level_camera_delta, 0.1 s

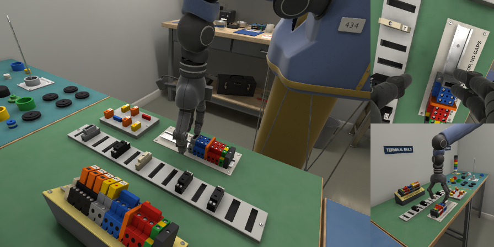R 25 343 444, 0 100 0, 31 0 95, 68, tips 0 -46 177, 15 45 178, -15 44 178. Camera 418, 3 56 83, 100 -5 0

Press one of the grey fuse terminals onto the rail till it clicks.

R497508495500500500499t500500501i500500500m500500500
